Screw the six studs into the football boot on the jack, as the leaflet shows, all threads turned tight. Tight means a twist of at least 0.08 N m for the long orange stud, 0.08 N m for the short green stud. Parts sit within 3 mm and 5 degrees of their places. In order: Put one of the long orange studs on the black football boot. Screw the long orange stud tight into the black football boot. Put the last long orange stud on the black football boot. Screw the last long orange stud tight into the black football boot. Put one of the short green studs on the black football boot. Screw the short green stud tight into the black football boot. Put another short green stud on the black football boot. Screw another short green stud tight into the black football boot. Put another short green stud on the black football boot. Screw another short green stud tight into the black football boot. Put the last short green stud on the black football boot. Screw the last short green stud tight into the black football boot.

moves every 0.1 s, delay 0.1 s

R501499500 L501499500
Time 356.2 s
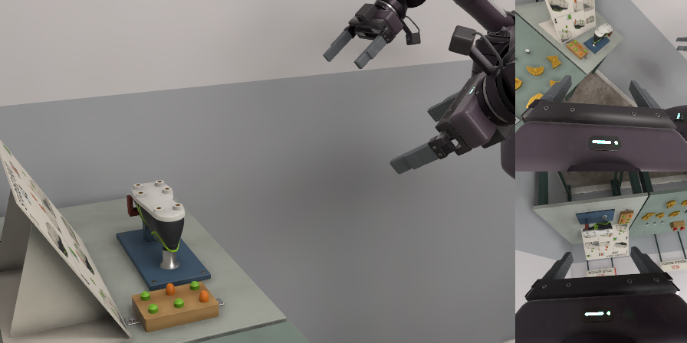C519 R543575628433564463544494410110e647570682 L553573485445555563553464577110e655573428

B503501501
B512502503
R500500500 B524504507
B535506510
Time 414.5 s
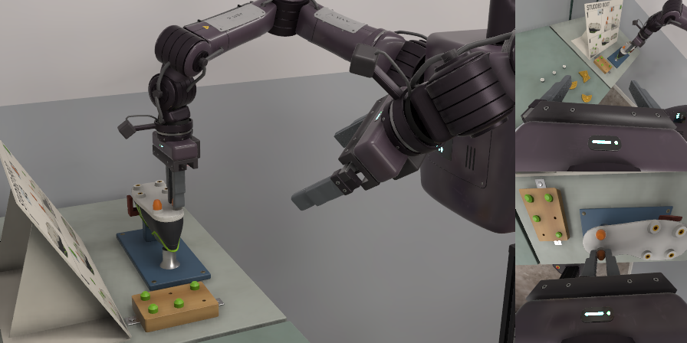C519 R462631573500600500464499593016e514547624 L519573455440555558546464581110e627573408

R501500501499554500500
R501499501499542500500
R501499501499520500500
hold
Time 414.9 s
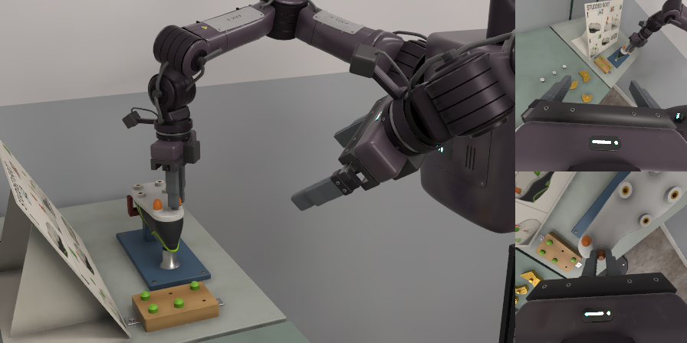C519 R462631573500600501531499595015e513549625 L519573455440555558546464581110e627573408

hold
R500500501499499500510
R500500501499500500509
hold
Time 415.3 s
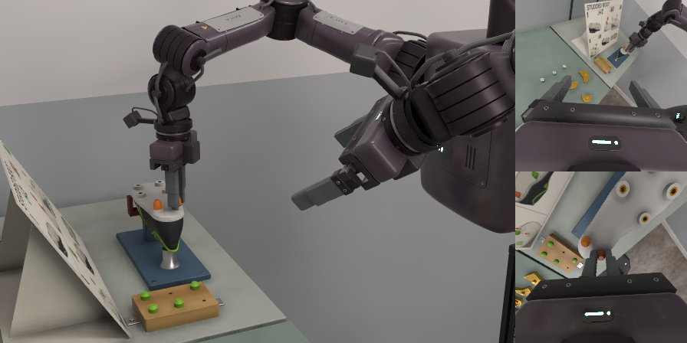C519 R462631573500600500532500595015e513549625 L519573455440555558546464581110e627573408

hold
hold
hold
R502499500500496500500
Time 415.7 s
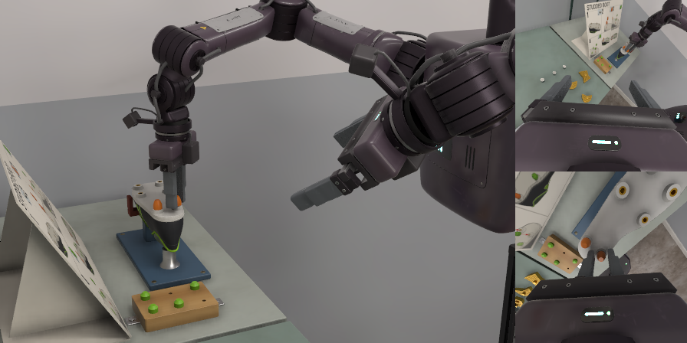C519 R462631573500600500533500595024e513549625 L519573455440555558546464581110e627573408

R502498500500476500500
R501499500500456500500e500493496
R501500500500448500500
R501499501500446501500
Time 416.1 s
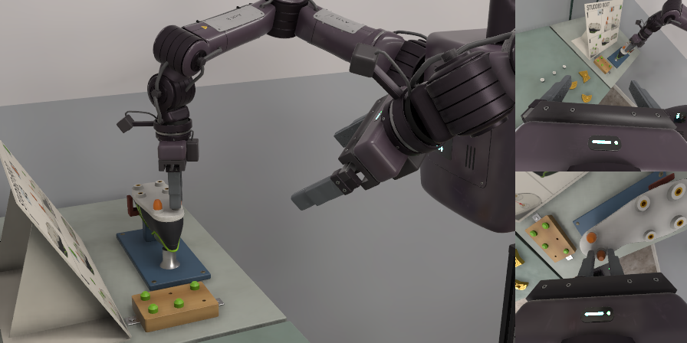C519 R462631573500600500487500599024e514548625 L519573455440555558546464581110e627573408

R501499501500446500500e501493496
R501499501501446500500
R501499500501446501500
R501500501500446500500e501491494
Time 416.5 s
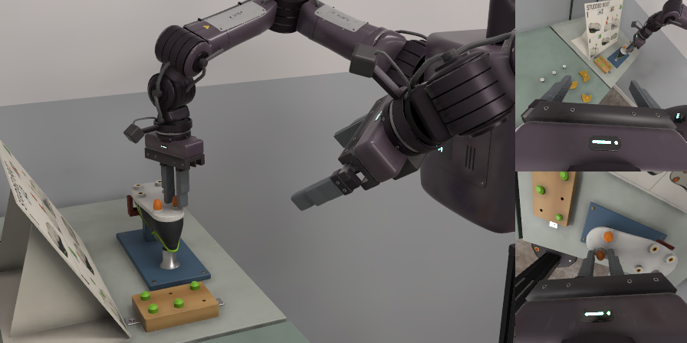C519 R462631573500600500418500557024e514545624 L519573455440555558546464581110e627573408

R501500501500446500500
R501499501501446500500
R501499501501446500500
R501499501500446500500
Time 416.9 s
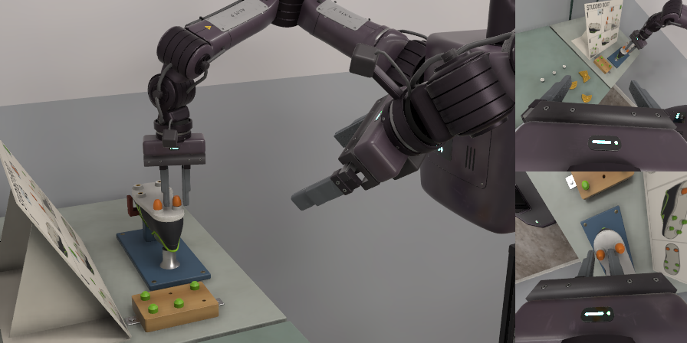C519 R462631573500600500403500477024e515542622 L519573455440555558546464581110e626573408

R501499500500447500500
R501499500500447500500e497503499
R501499501500446500500
R501500502500446500500
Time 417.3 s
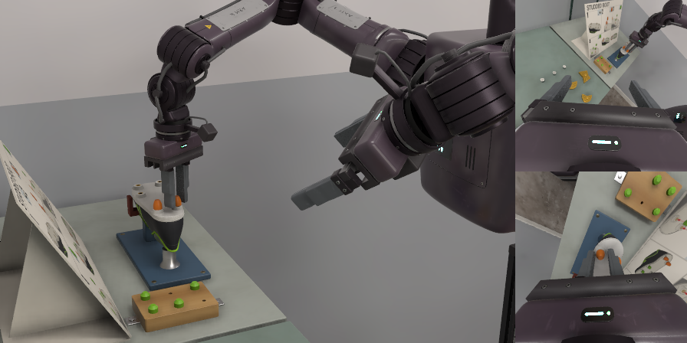C519 R462631573500600500443500418024e515541622 L519573455440555558546464581110e627573408

R501500501500446501500e499501498
R501499500500446500500
R501499500501446500500e497503498
R501499500500446500500
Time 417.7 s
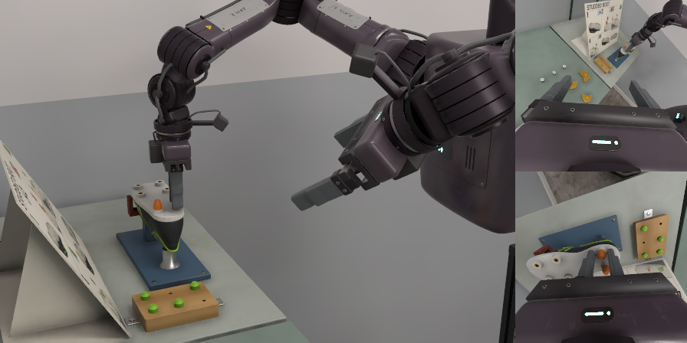C519 R462631573500600500533500406024e516540622 L519573455440555558546464581110e627573408

R501500501500446500500e499501499
R501499501500446500500
R501500501500446500500
R501499501500446500500e498502499
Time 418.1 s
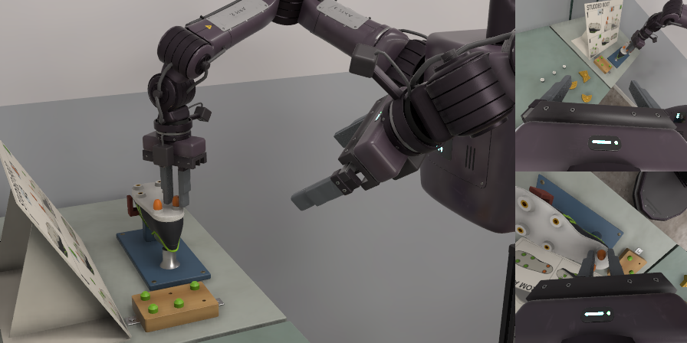C519 R462631573500600500592500461024e516540622 L519573455440555558546464581110e627573408

R501499501500446500500
R501500501500447500500
R501500500501446500500e499498496
R501499500501450500500
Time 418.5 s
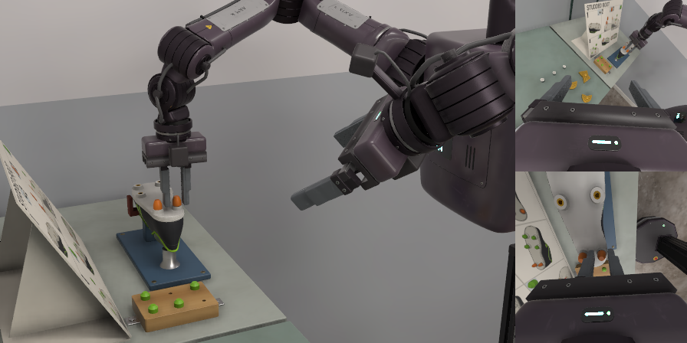C519 R462631573500600500591500542024e516540622 L519573455440555558546464581110e627573408

R501499501500469500500
hold
hold
hold
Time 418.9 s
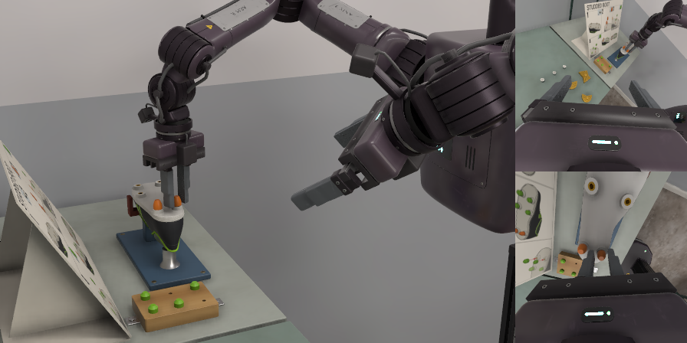C519 R462631573500600500568500573024e516539621 L519573455440555558546464581110e627573408

R501500501500500500476
hold
R501499500
hold
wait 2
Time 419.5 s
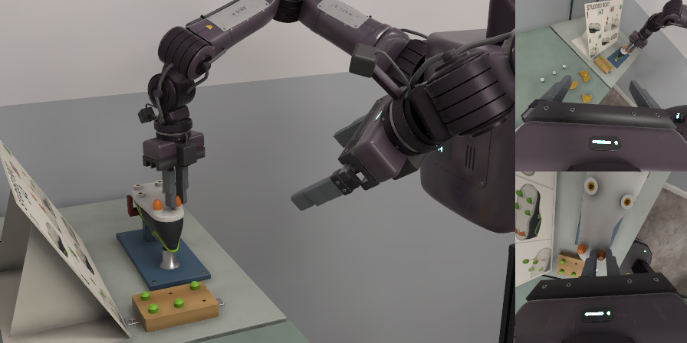C519 R462631573500600500568500573016e516539621 L519573455440555558546464581110e627573408

R501499500500513500500
R501499500500535500500
R501499500499549501500
R501499500499553501500
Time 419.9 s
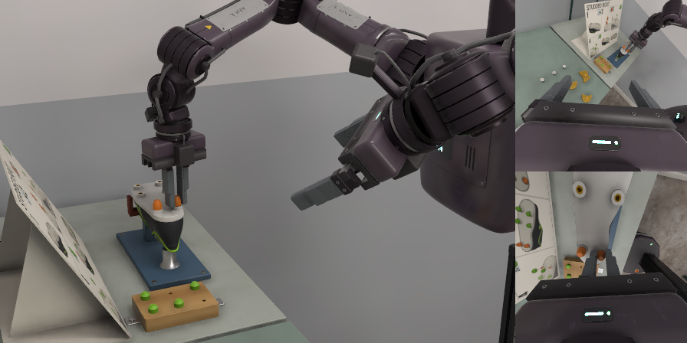C519 R462631573500600501585499553016e515540621 L519573455440555558546464581110e627573408

R501499500499554501500
R500499500499554501500
R500499500499554501500
R500499500499554501500e498506501
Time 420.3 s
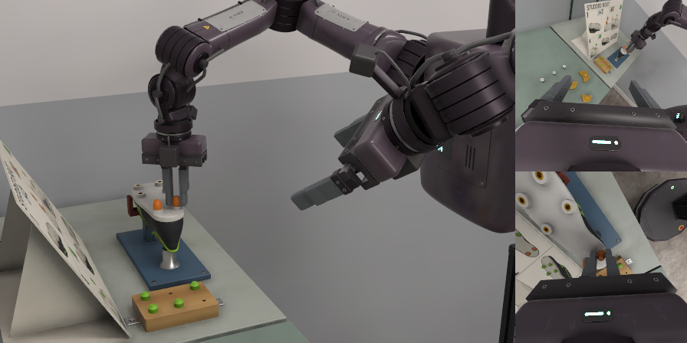C519 R462631573500600501596500474016e514545623 L519573455440555558546464581110e627573408

R500499500499554501500
R500499501499554501500
R500499501499554501500e499499498
R500499501500554500500
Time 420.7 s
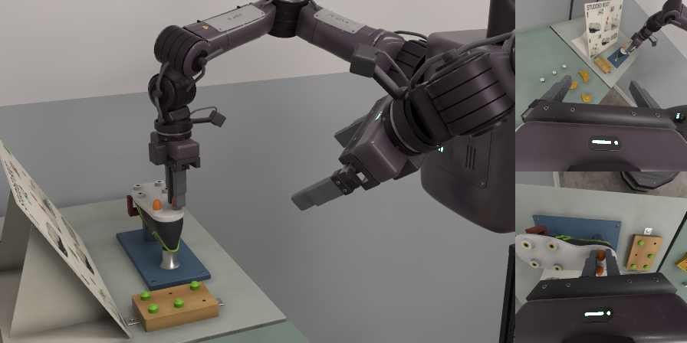C519 R462631573500600500545500411016e514548625 L519573455440555558546464581110e627573408

R500499501500554500500e498502498
R500500501499554501500e500498498
R500500501499554501500
R500500501499554500500e499502500
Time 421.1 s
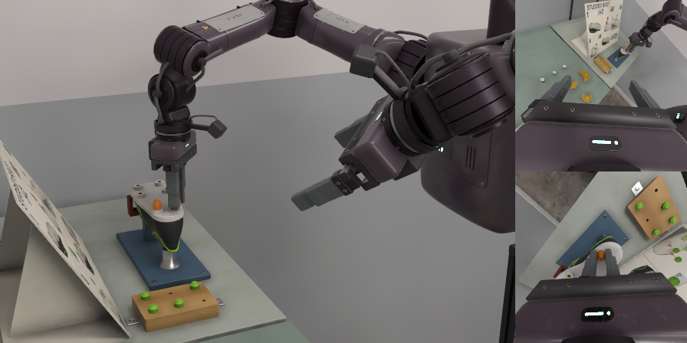C519 R462631573500600500464500407016e514547624 L519573455440555558546464581110e627573408

R500500501499554500500e500497498
R500499502499554501500e500497498
R500499502500554501500
R500499502500554501500e498502499
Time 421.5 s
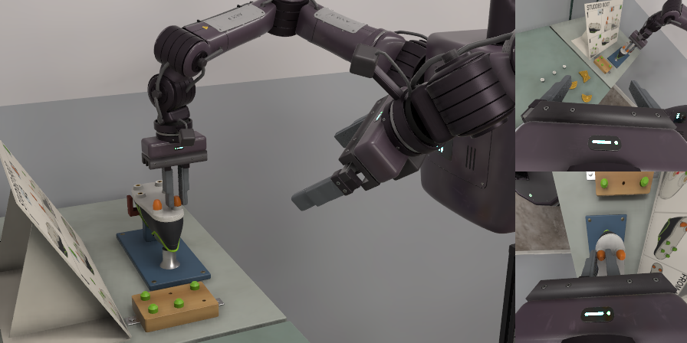C519 R462631573500600500411500455016e514547624 L519573455440555558546464581110e627573408

R500500501499554501500e500497498
R500500501499554501500
R500499502500554500500e499500498
R501499502499554500500e499497497
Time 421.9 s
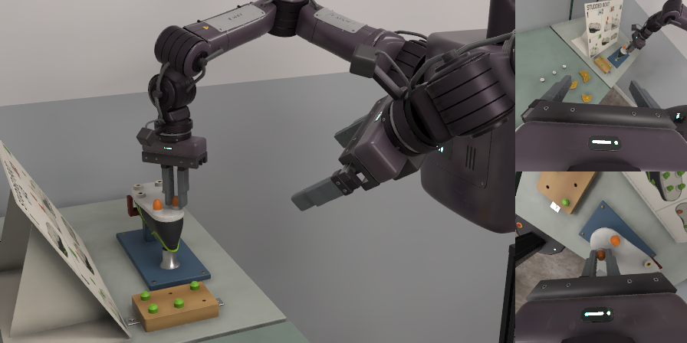C519 R462631573500600500411500546016e514548625 L519573455440555558546464581110e627573408

R501500501499554500500
R501500501500554500500
R501500502500554500500e498505499
R501500501499554500500
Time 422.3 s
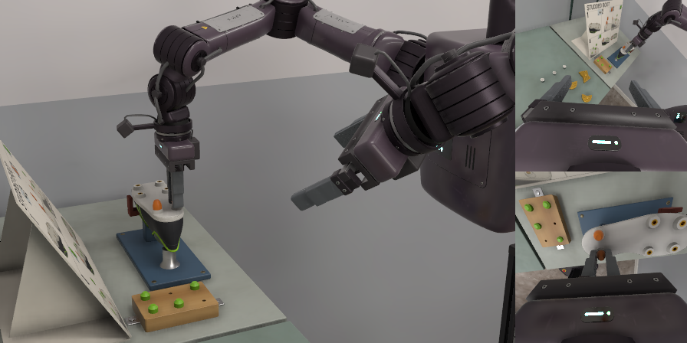C519 R462631573500600500474500597016e513548625 L519573455440555558546464581110e627573408

R501499501499542500500
R501499501499519500500
hold
hold
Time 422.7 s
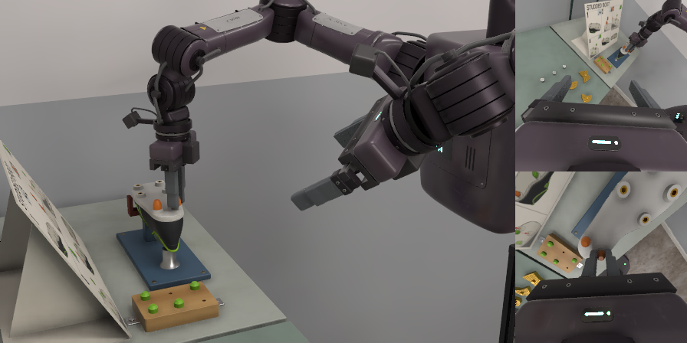C519 R462631573500600500532499595016e513550625 L519573455440555558546464581110e626573408

R501500501499500501510
R501500501499500500508
R501499501500500500500
hold
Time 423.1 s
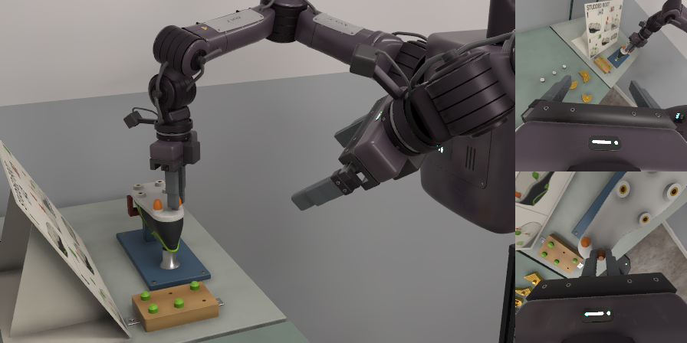C519 R462631573500600500532500595016e513550625 L519573455440555558546464581110e626573408

hold
hold
R501500500500497500500e499495496
R501500500500481500500e501487494
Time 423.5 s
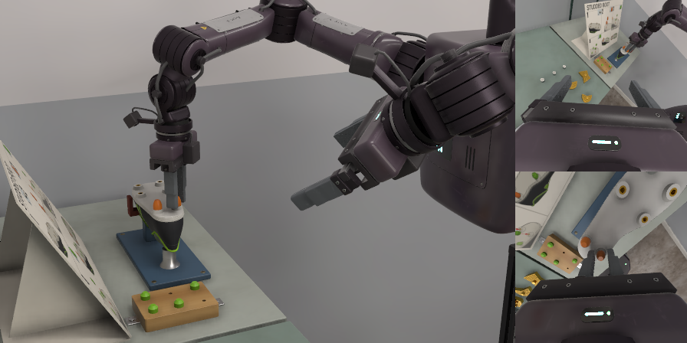C519 R462631573500600500532500595024e513550625 L519573455440555558546464581110e626573408

R501499500500463500500
R501499501500456500500
R501499501500455500500e500493495
R501499501500455500500
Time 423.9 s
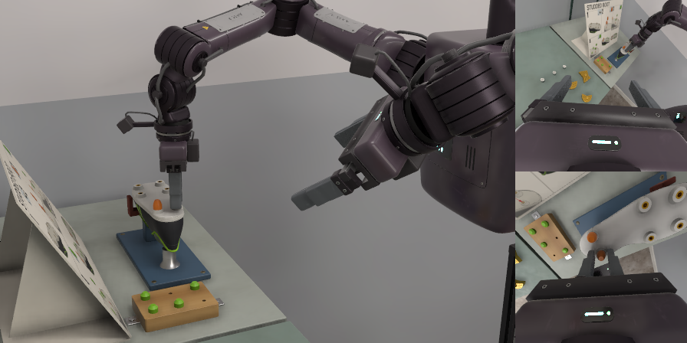C519 R462632573500600500486500599024e514547624 L519573455440555558546464581110e627573408

R501499500500455500500
R501499501500455500500
R501499501500455500500
R502500501501455500500
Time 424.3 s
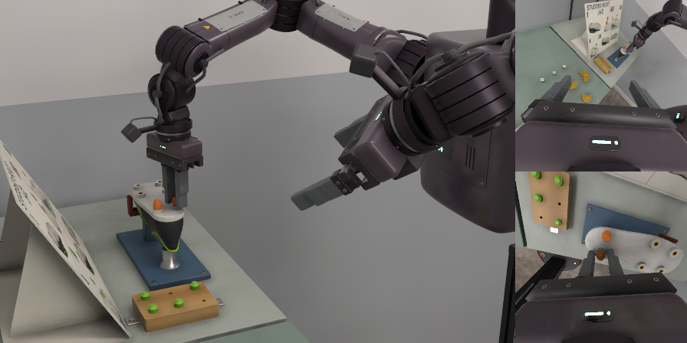C519 R462631573500600500425500566024e515544624 L519573455440555558546464581110e627573408

R501500500501455500500
R501499500500455500500e500492494
R501499501500458500500
R501499501500474500500
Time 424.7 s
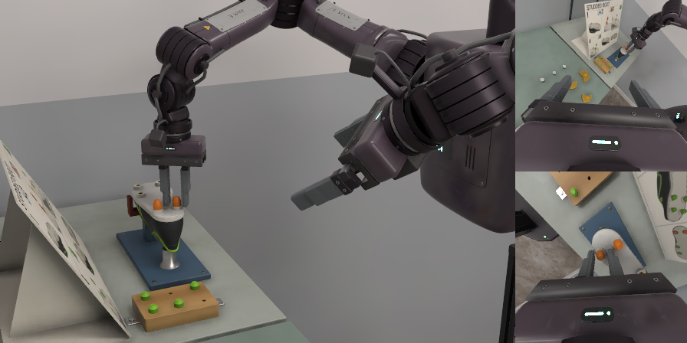C519 R462631573500600500400500502024e515542622 L519573455440555558546464581110e627573408

hold
hold
hold
R501500501500500501476
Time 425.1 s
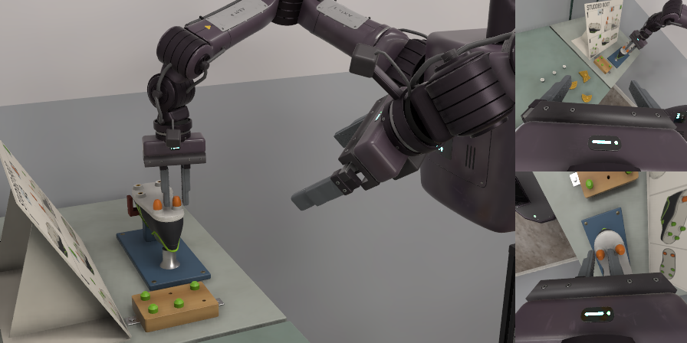C519 R462631573500600500402500480024e515541622 L519573455440555558546464581110e627573408

hold
hold
hold
hold
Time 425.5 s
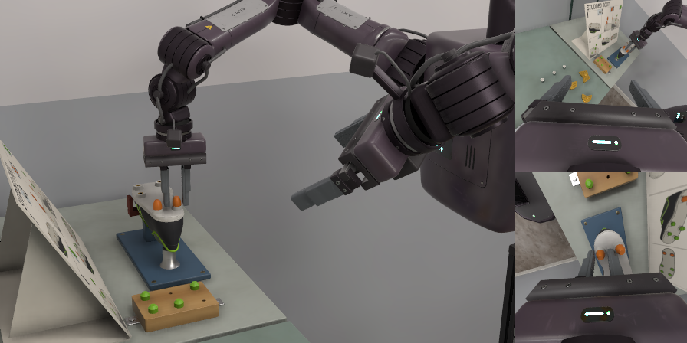C519 R462631573499600500402500479019e515541622 L519573455440555558546464581110e627573408

hold
R501499500500512500500
R501499500500534500500
R501499500499548500500e497506500
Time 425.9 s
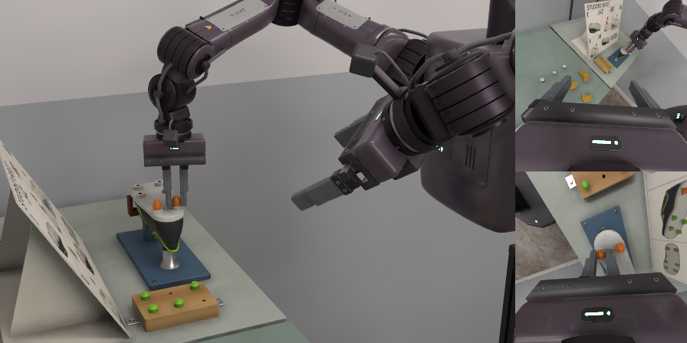C519 R462631573500600500400500495016e515541622 L519573455440555558546464581110e627573408

R501499501499552500500
R501499501499552501500
R500499501499552501500e498505500
R500499501499553500500
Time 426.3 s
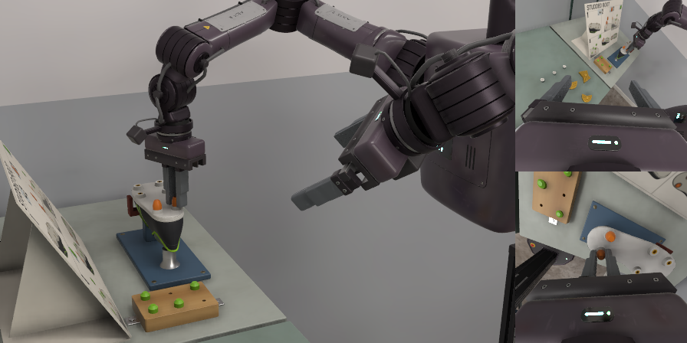C519 R462631573500600500420500560016e514545624 L519573455440555558546464581110e627573408

R500499501500553500500
R500500501500550500500
R501500501499543500500
R501500501499535500500e499501499
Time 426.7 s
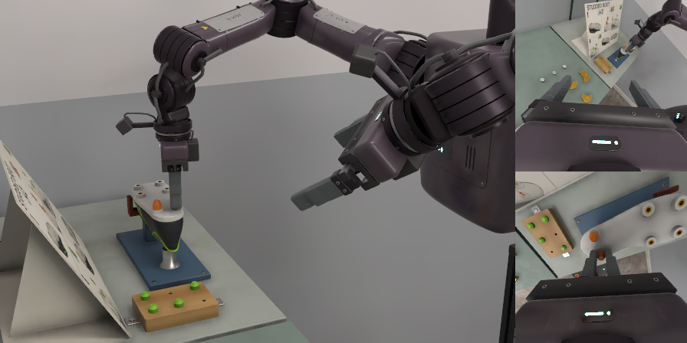C519 R462631573500600500494500600016e514547624 L519573455440555558546464581110e627573408

R502500501500525500500
R501500501500517500500
R501500501500510500500
hold
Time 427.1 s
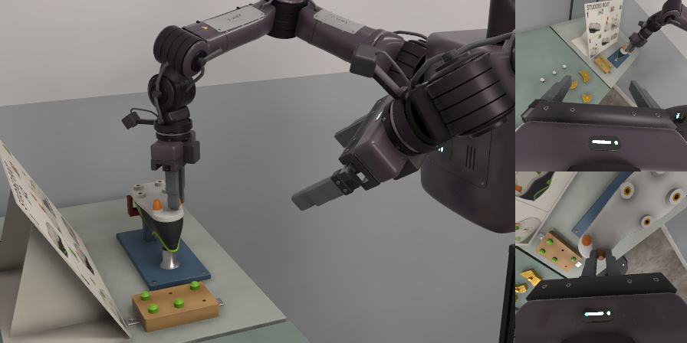C519 R462631573500600500528500596016e514548625 L519573455440555558546464581110e627573408

hold
R501500501500501500510
R501500501500501500508
hold
hold
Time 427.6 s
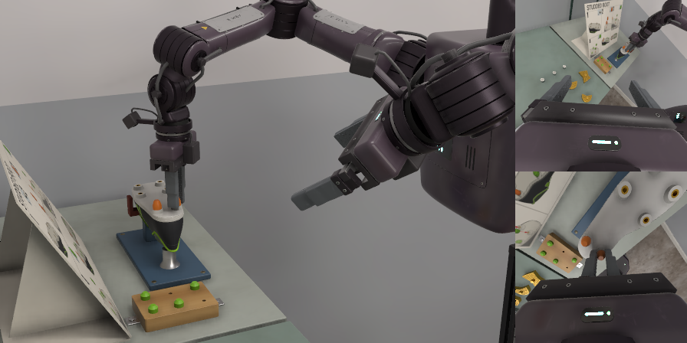C519 R462631573500600500530500595016e513548624 L519573455440555558546464581110e627573408

hold
hold
R501498501
R501495501
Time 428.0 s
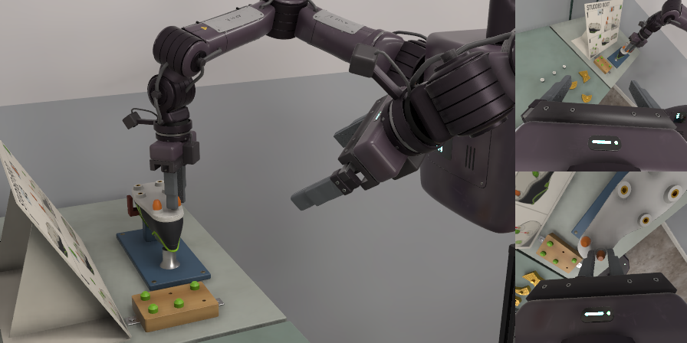C519 R462632573500600500530500595024e513548625 L519573455440555558546464581110e627573408

R501492500500498500500
R501487500500486500500
R501482499500472500500e504484495
R504480493500459500500e504478490
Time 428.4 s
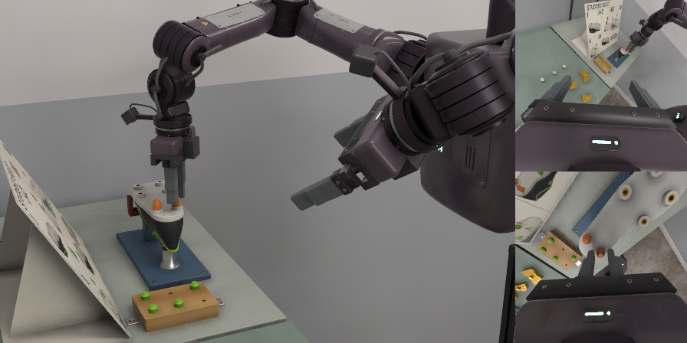C519 R462628573500600500521500598024e514547624 L519573455440555558546464581110e627573408

R507479485500450500500e502481487
R509486478500447500500e499486484
R510495474500446500500e497488482
R510504473501446500500e495491481
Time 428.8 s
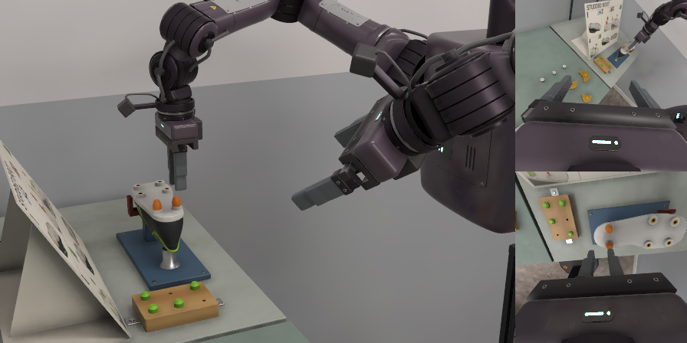C519 R464620567500600500451500587024e516539620 L519573455440555558546464581110e627573408

R510510474500447500500e494494481
R509517478500447500500e492501484
R508521481500446500500
R507524484500446500500
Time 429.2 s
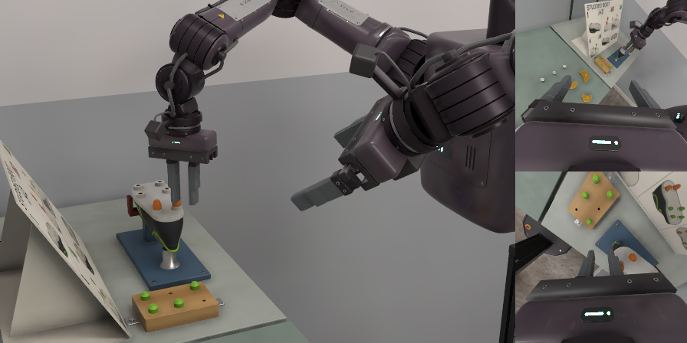C519 R468624556500600500406500533024e513536613 L519573455440555558546464581110e627573408

R505525487500446500500e490511488
R505527488500446500500e489516491
R505528489500447500500e489518491
R505527490500446501500e489520492
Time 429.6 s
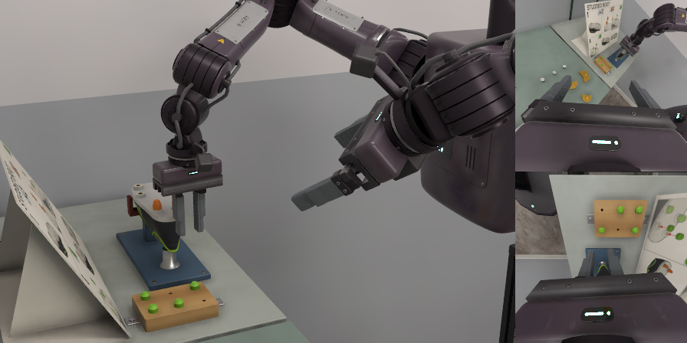C519 R471636548500600500418500443024e509541607 L519573455440555558546464581110e627573408

R504526491500446500500e490520493
R503523494500446500500e492516492
R502519497500448500500e494514495
R501513499500456500500e496509497
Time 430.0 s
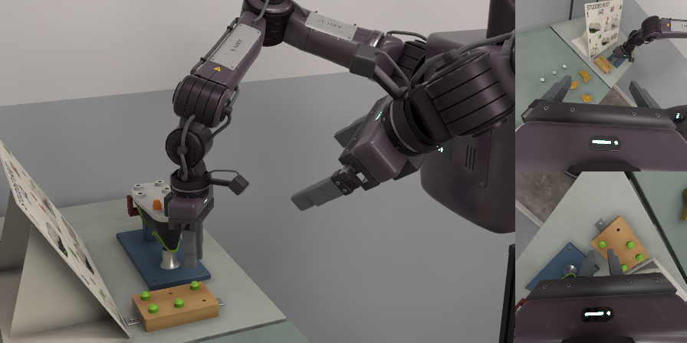C519 R472648544500600500488500401024e505548604 L519573455440555558546464581110e627573408

R501509501500465500500e497508498
R501505502499479500500e498507500
R501503502499491500500e499505501
R500500501500496501500
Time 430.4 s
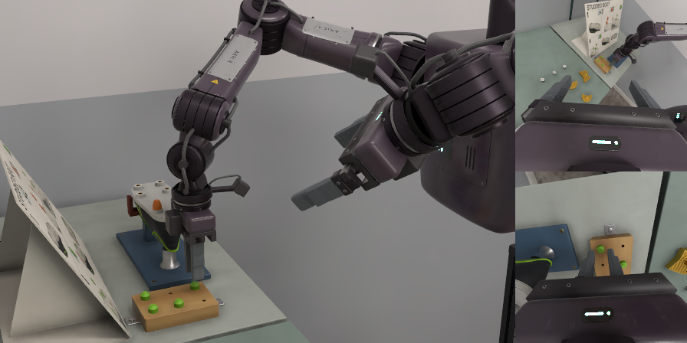C519 R473653544500600500540500408024e504552604 L519573455440555558546464581110e627573408

hold
hold
hold
R501505501500501500508
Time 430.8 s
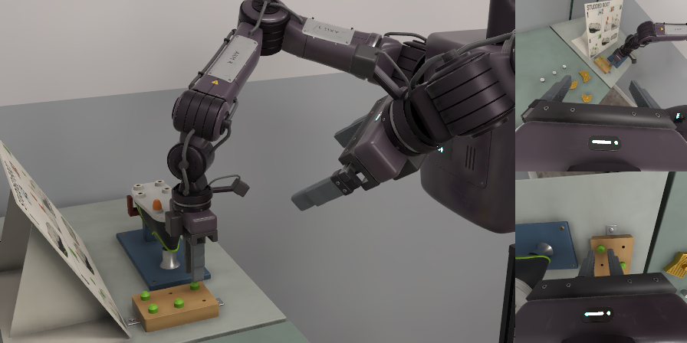C519 R472653544499600500543500410024e504552604 L519573455440555558546464581110e627573408

R501510501
R501511501
R501510501499500500500
R501507501
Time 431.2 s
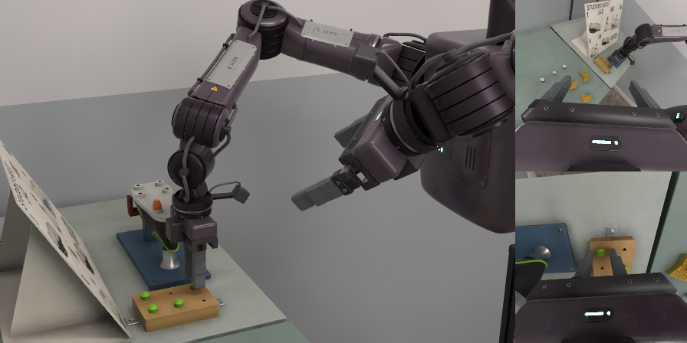C519 R473657544500600500542501409032e503554603 L519573455440555558546464581110e627573408

R501504502
hold
hold
hold
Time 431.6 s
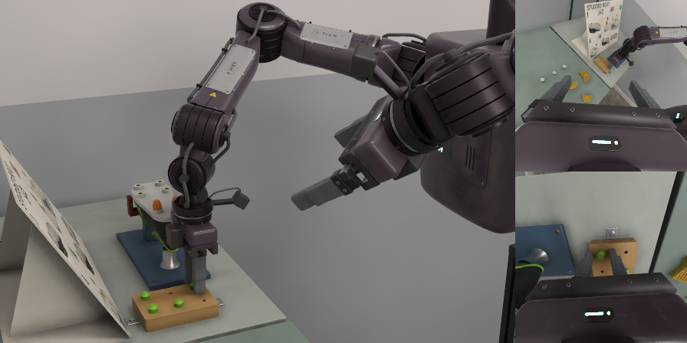C519 R473659544500600500542500409032e503555603 L519573455440555558546464581110e627573408

R501499501500500500468
hold
hold
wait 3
R500497501
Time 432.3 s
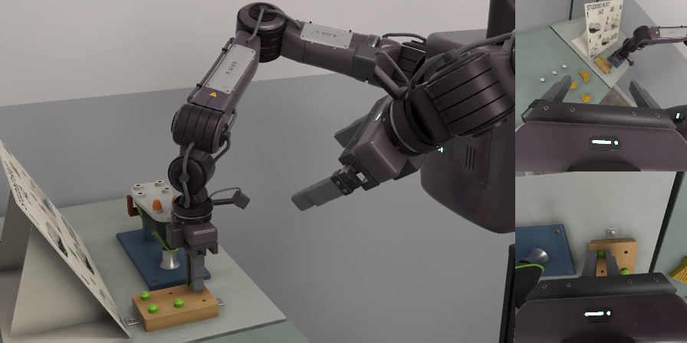C519 R473659544500600500542500409016e503555603 L519573455440555558546464581110e627573408

R500493501
R501485501500496500500
R500475502500489500500
R498463504500482500500
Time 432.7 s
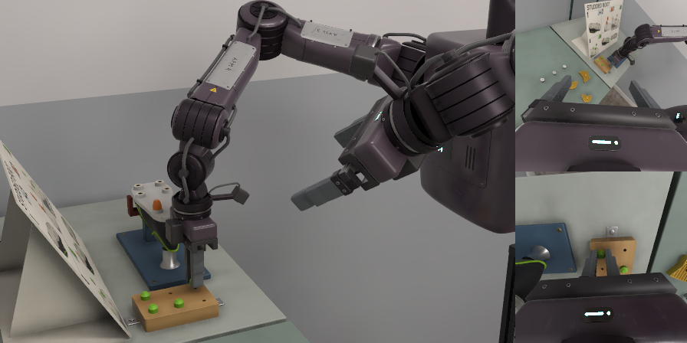C519 R473656544500600500545500411015e503554604 L519573455440555558546464581110e627573408

R498452507500477500500
R495447511500474500500
R491447517501473499500
R486455526501473499500
